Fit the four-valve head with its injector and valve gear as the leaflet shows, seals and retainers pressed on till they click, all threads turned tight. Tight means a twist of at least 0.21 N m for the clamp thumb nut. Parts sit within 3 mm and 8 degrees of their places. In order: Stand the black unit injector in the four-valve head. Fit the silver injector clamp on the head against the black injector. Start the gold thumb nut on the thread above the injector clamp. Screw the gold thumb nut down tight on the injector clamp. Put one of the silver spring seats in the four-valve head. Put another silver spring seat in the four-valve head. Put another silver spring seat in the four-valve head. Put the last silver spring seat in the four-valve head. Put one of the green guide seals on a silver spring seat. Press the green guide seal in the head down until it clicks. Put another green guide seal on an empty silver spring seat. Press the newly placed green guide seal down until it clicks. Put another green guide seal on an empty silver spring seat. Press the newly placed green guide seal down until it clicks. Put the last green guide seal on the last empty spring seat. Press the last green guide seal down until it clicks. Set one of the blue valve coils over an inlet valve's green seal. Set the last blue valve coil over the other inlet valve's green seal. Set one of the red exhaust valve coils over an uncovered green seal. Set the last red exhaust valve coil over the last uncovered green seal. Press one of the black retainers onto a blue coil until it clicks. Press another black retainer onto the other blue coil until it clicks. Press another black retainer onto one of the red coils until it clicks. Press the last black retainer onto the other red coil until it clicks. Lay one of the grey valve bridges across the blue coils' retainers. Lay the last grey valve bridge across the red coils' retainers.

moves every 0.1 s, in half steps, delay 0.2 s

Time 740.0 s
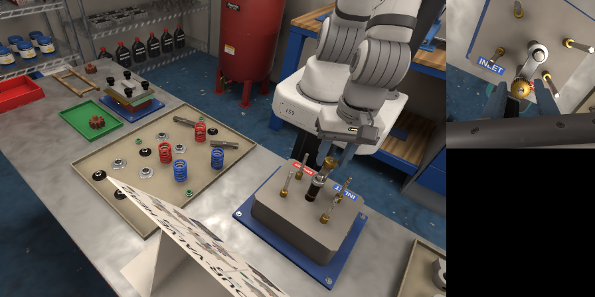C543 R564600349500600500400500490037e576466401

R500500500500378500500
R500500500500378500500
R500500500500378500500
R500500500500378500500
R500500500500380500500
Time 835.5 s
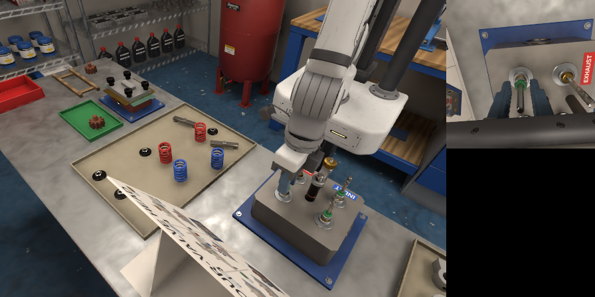C543 R540610340501600500565500576026e562474386

hold
R500500500500500500485
hold
hold
hold
hold
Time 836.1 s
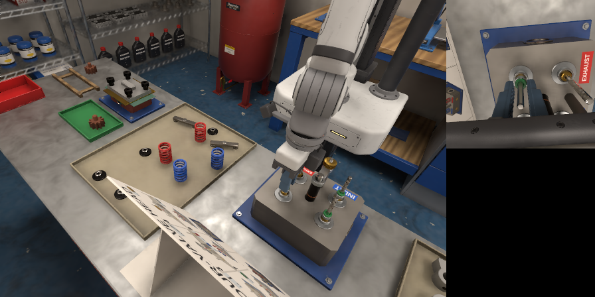C543 R540610340500600500565500576011e562474387

R500508500
R500518500
R500524500
R501528502
R501530502
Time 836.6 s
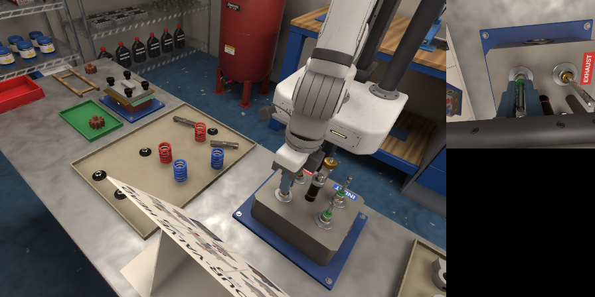C543 R540611340500600500565500576011e561474385

hold
hold
R501518502
R501502502
R501470502
R500436500500500500521
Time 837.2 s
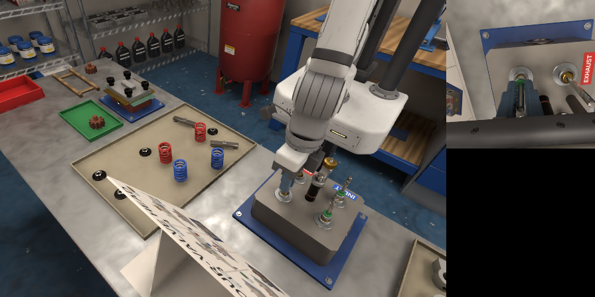C543 R540611340500600500565500576011e562474386

R496416500
R486426502
R459462501500502500500
R430498501500504500500
R403524499500506500500
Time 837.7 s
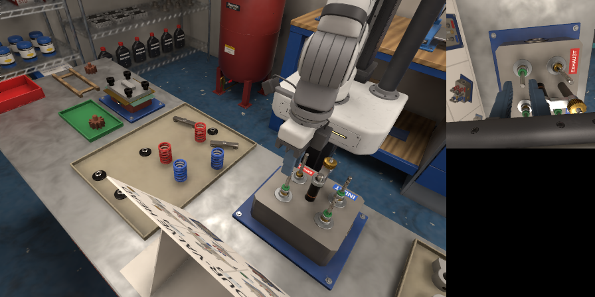C543 R537595341500600500565500576031e565468397

R384536499500508500500
R376542501500508500500
R374544502500506500500
R374544502501506502500
R374542502499508503500
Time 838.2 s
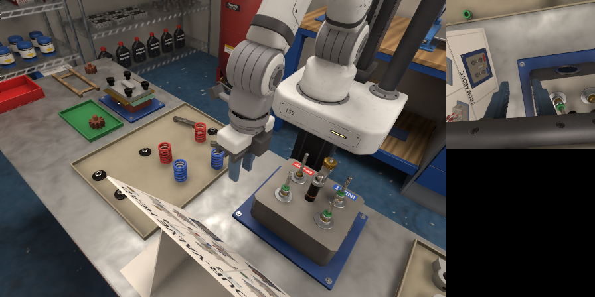C543 R504605340501600500570499571032e547477389

R376542503499508503500
R383544502498506501500
R410550501500504500500
R444552501
R474544501499502503500
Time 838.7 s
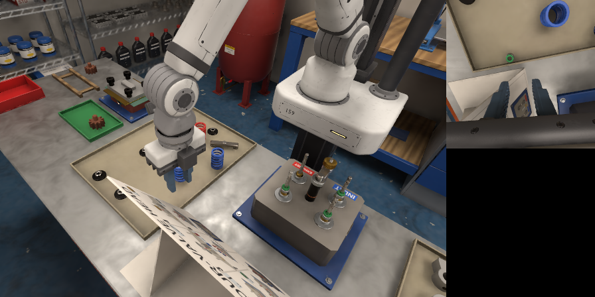C543 R477615340502600499574499568032e527492384

R491530500
R500516500
hold
hold
hold
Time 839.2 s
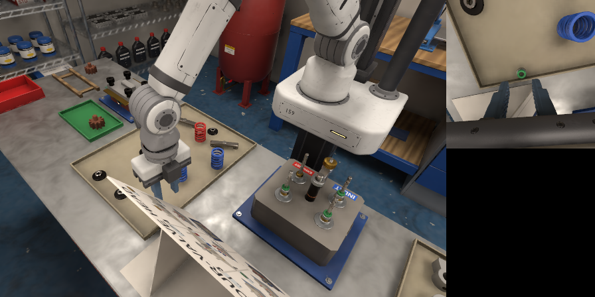C543 R474622340501600499574500567032e523497382

hold
R500508500
R500520500
R503538501502500499500
R503550501
R503554501
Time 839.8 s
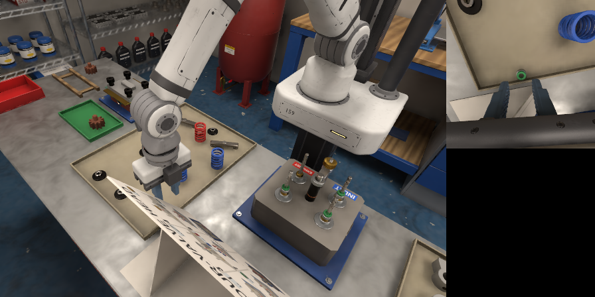C543 R474626340501600499574500567032e522499381

R500546500
R500534500
R500524500
hold
hold
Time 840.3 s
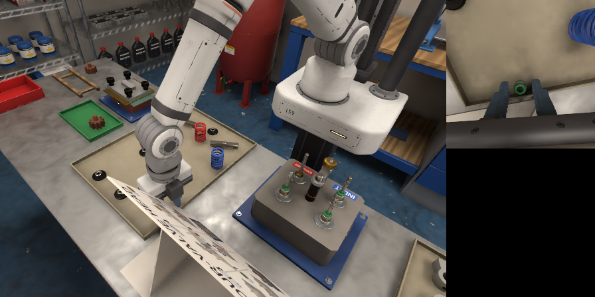C543 R474637340501600500574500567032e518506377

hold
hold
R500500500500500500468
hold
hold
hold
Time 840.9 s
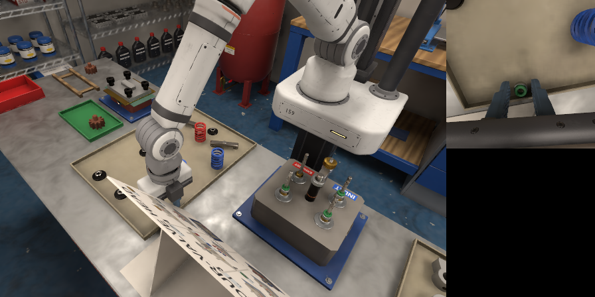C543 R474638340501600500574500567017e518506377

hold
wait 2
R501490502
R501474502
R503448501
R506426499
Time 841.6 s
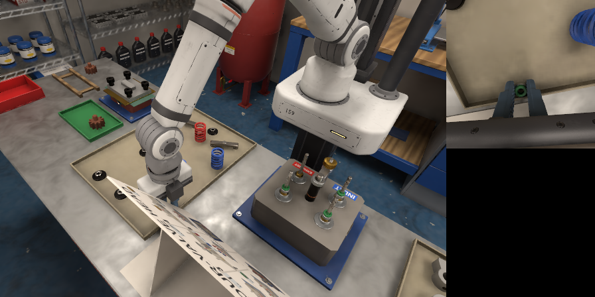C543 R474636341501600500574500567017e519505378

R526414504502498499500
R552412509
R583424515500496500500
R609440519500494500500
R621454521500494500500
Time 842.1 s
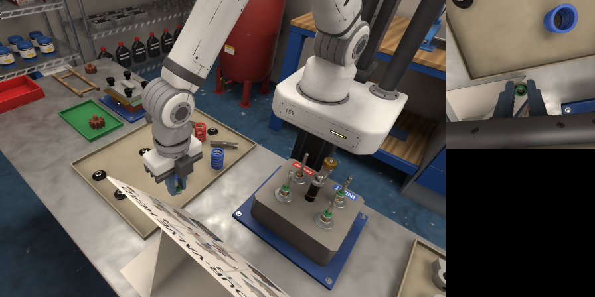C543 R485615342500600500573500568017e531488385

R623458522499494498500
R623458522499494498500
R623458522501494497500
R623460522502494499500
R623460520502494499500
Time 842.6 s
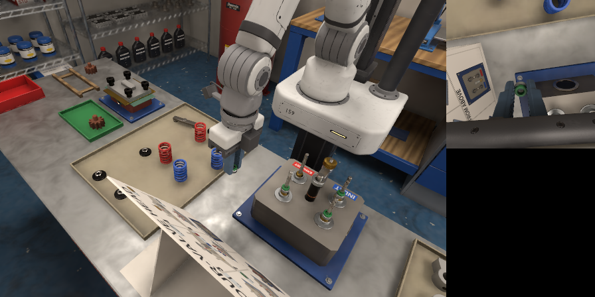C543 R517603348500600500569500572017e553473394

R621460521499494498500
R614462519499494498500
R592474516
R568486509501498497500
R539502504501498497500
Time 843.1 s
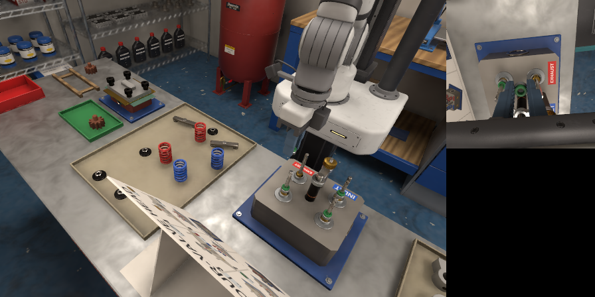C543 R546594354500600500565500576017e572464408

R517512503
R504512500
hold
hold
hold
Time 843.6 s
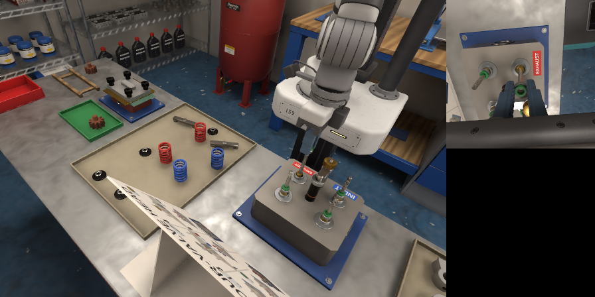C543 R551595355501600500565499576017e573464408

R500502500
R500506500
R500512500
R500518500
R500520500
R500518500
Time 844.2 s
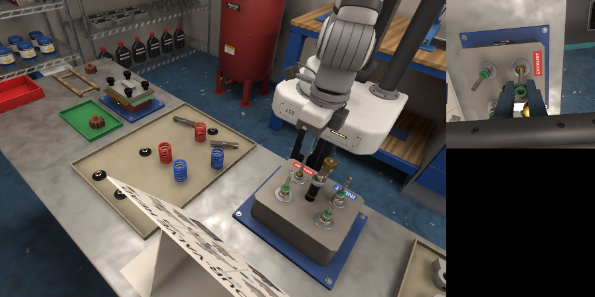C543 R551597355501600500565499576017e572465406

R500512500
hold
hold
hold
R501510502
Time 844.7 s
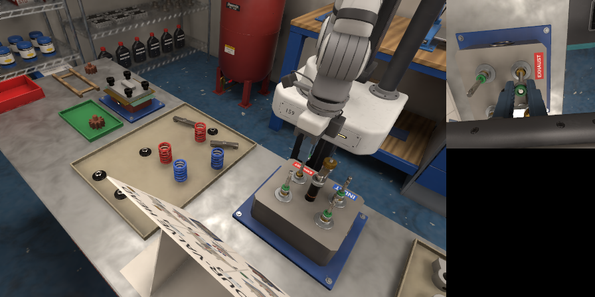C543 R551600355501600500565499576017e571466403

R501526502
R500544500
R500556500
R500548500
R500532500498500501510
R501514502498500501509
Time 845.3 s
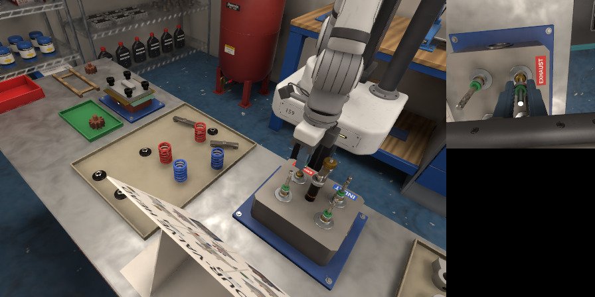C543 R551610355501600501565499576017e567470393

hold
R500502500
R500500500
R502492499
R504484498
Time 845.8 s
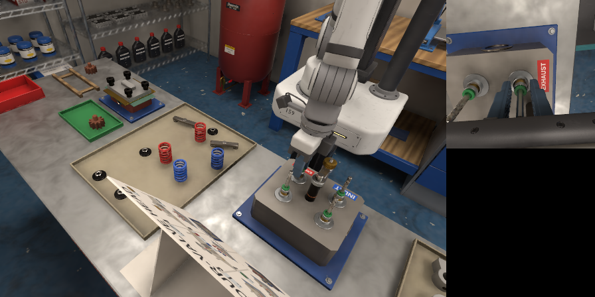C543 R551613355501600500565500576026e566471391

R503482497
R501484497
R501490497
hold
R500498500
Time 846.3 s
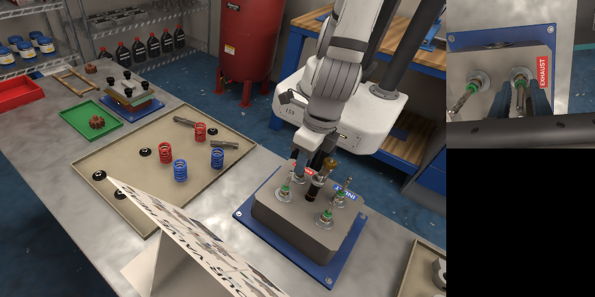C543 R552610354501600500565500576026e568469395

R500500500500500500485
hold
hold
hold
hold
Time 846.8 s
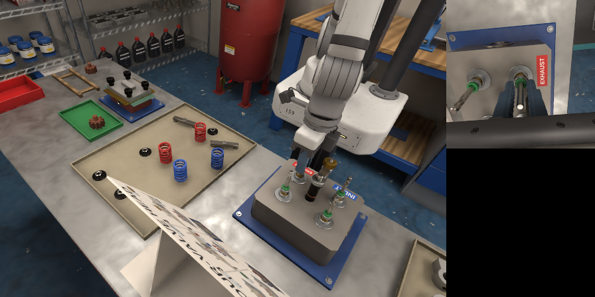C543 R552610354501600500565500576011e568469395

R500508500
R500518500
R500524500
R501528502
R501530502502500499500
hold
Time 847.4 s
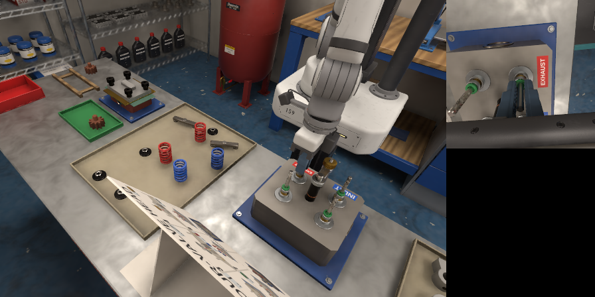C543 R552611354500600499565500576011e567469393

hold
R501518502
R501502502
R501468502
R498434501500500500539
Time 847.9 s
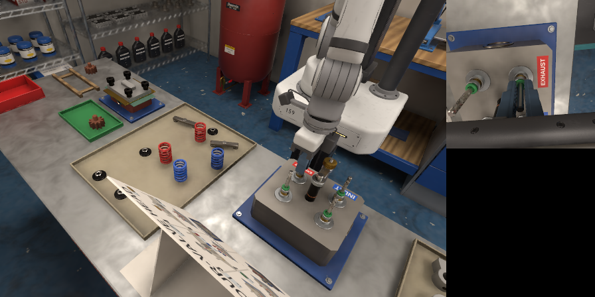C543 R552611354500600500565500576011e568470394

R495416502
R484426503
R457464506
R429502512
R401528518
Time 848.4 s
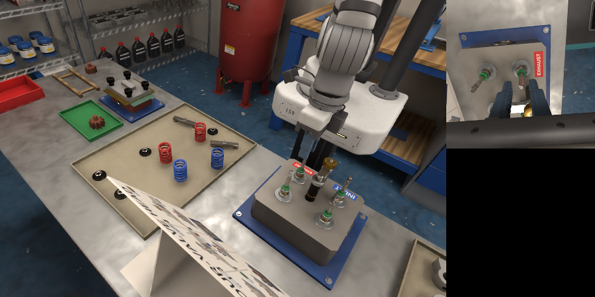C543 R550595355501600500565500576032e572464408

R384540521
R375546525
R373548524
R373548524
R375546523
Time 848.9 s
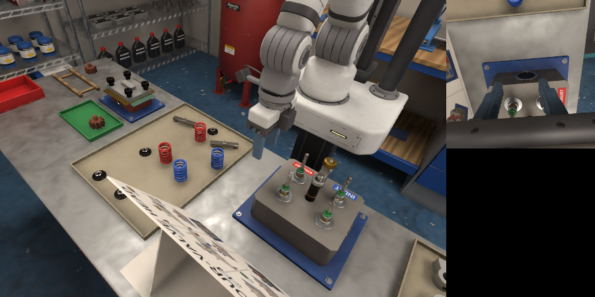C543 R522603360501600500565499576050e554470400

R375546525
R379544523
R393540519
R411532518
R440522512
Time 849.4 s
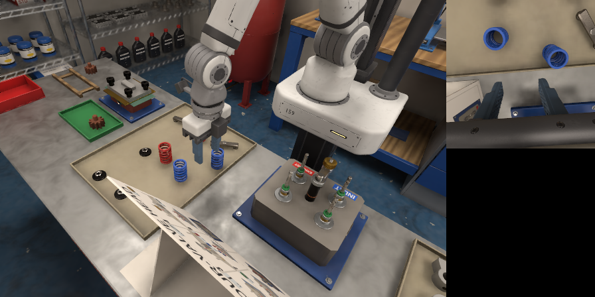C543 R490615365502600500565499576050e531482396

R461514506
hold
R494502501
hold
hold
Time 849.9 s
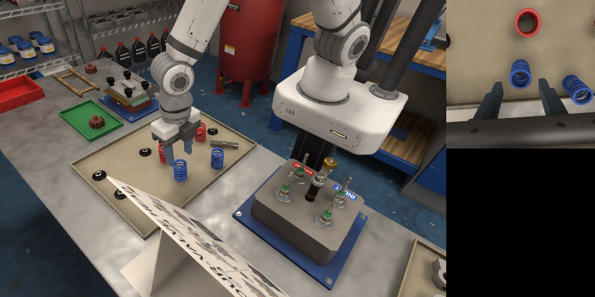C543 R478619367501600500565500576050e525487396

R502510499
R503524501
R501540502
R501548502
R500542500
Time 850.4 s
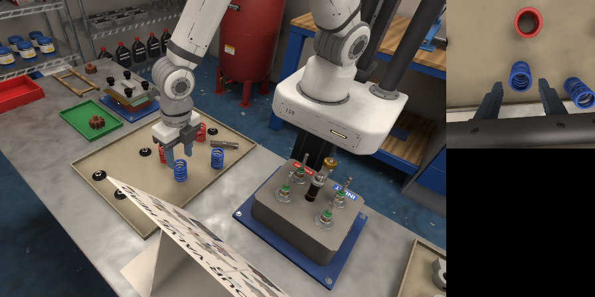C543 R478624368501600500565500576050e523489395

R500528500
R500514500
hold
hold
hold
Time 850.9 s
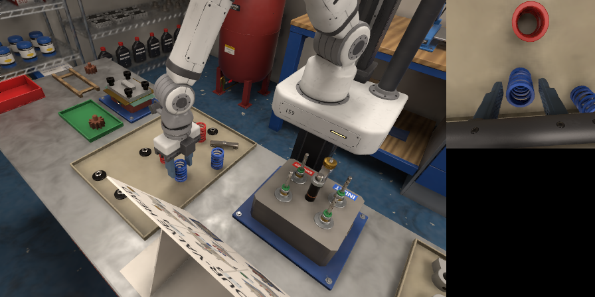C543 R478631368501600500565500576050e519493393

R500498500500500500460
R500500500500500500460
R500500500500500500460
R500500500500500500462
hold
hold
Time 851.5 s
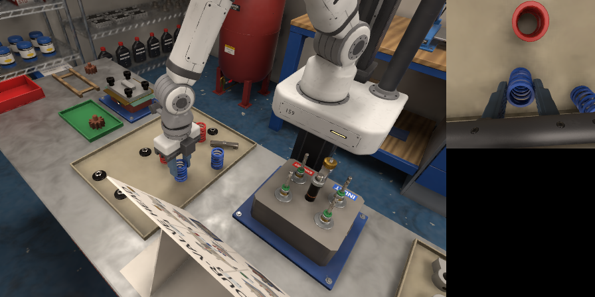C543 R478631367501600500565500576035e519493393

R500494500
R500482500
R504462498
R506442495
R520432476
R541434449
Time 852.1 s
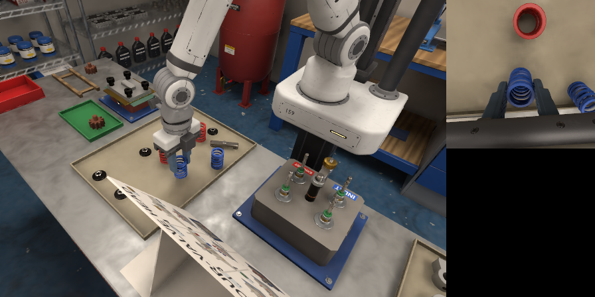C543 R479622367501600500565500576035e523489395

R561444427
R575450412
R580454410
R585454412
R593454419
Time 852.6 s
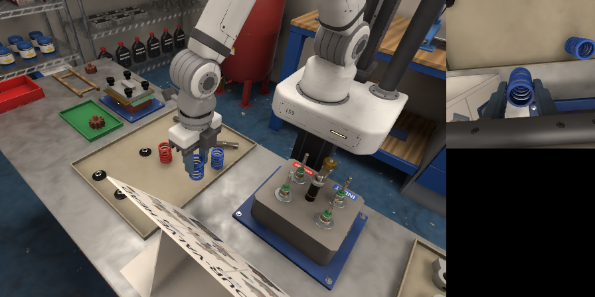C543 R494609348500600500565500576035e539481390

R602454428
R609456440
R615456453
R620456464
R621458472
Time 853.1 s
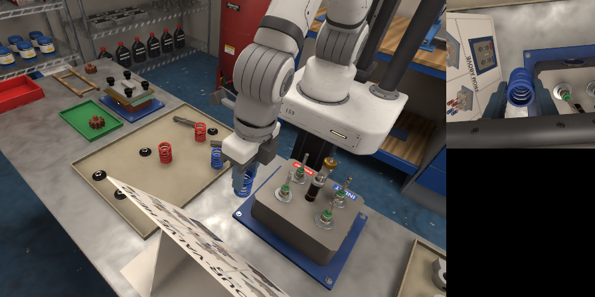C543 R521597331500600500565500576035e556474388

R622460478
R618462480
R605470484
R582480487
R553496492
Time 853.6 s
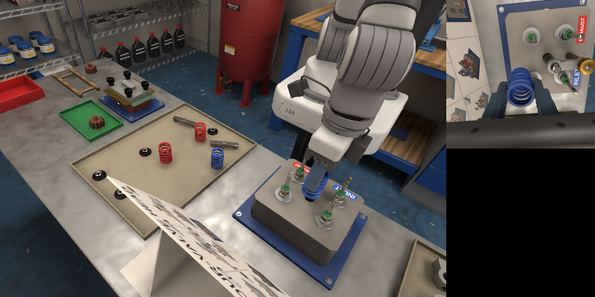C543 R552587325500600500565500576035e572469393

R526510495
R508514499
hold
hold
hold
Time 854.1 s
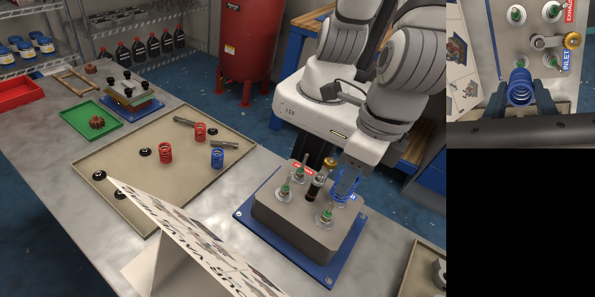C543 R559588324501600500565500576035e574469393

R500502500
R500506500
R500516500
R500526500
R502544499
R503558501
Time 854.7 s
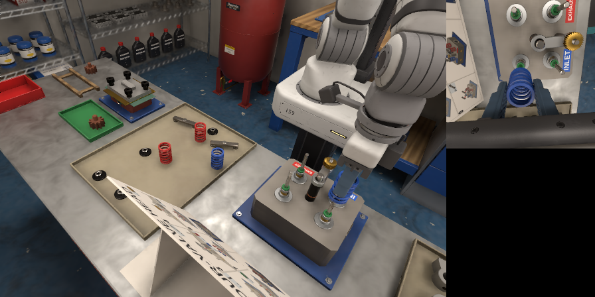C543 R559591324501600500565499576035e574470391

R501558502
R500550500
R500536500
R500524500
R500518500
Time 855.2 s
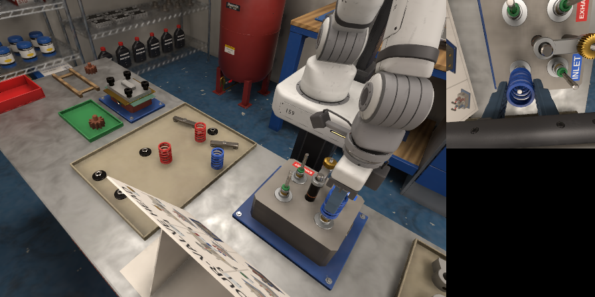C543 R560604324501600500565499576035e572475381

R500516500
R500518500
R501516502
R501510502
hold
